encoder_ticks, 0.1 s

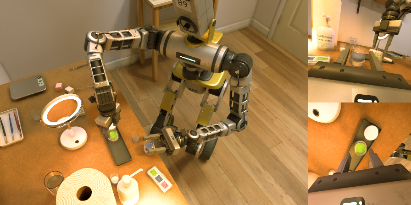R joints 110 30 -111 80 -71 83 -48, 516 -157 820, 0 0 -100, -100 -7 0, 54. L joints 8 16 -29 107 105 -8 95, 498 9 801, 72 -64 25, -67 -75 0, 56. Torso joints 220. Base. Camera 992 304 1706, -59 -32 -75, -48 88 0
3296,2384,789,2961,1239,2991,1506,54,2142,2227,1713,3261,3243,1956,3132,56,220,0,0,2048

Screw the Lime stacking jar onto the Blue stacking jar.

3296,2384,789,2961,1239,2990,1506,54,2301,2410,1492,3298,3448,2161,3104,56,221,0,0,2048
